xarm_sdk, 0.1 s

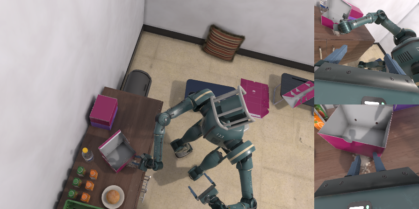R 612 -138 854, 42 -64 -65, -77 -62 12, 36. L 387 214 1092, 0 -95 -31, -94 -11 32, 110. Camera 847 225 2602, -31 -33 -89, -85 52 9
right.set_servo_cartesian([612.1, -137.5, 854.3, 169.6, -48.9, -43.2])
right.set_gripper_position(280)
left.set_servo_cartesian([386.6, 214.4, 1092.0, 134.0, -63.3, -40.8])
left.set_gripper_position(850)

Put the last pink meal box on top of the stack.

right.set_servo_cartesian([605.0, -127.2, 873.9, 171.2, -48.0, -47.4])
left.set_servo_cartesian([386.5, 214.5, 1092.0, 134.0, -63.3, -40.7])
